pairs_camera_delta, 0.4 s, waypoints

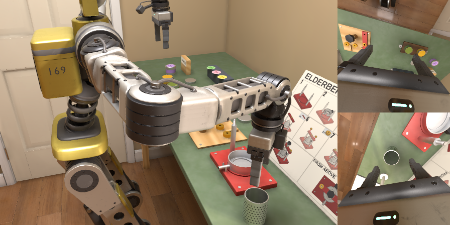R 217 135 738, 2 89 46, 48 -41 77, 82. L -28 -283 1239, 3 89 46, -28 -44 85, 110. Base. Camera 1417, -3 -89 -46

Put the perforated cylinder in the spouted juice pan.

R: position x=-3 y=+41 z=+9 rotation rx=+0.3 ry=+5.3 rz=+2.9 | L: position x=+0 y=+0 z=+0 | base forward=+0 left=+0 turn_left=+0.0
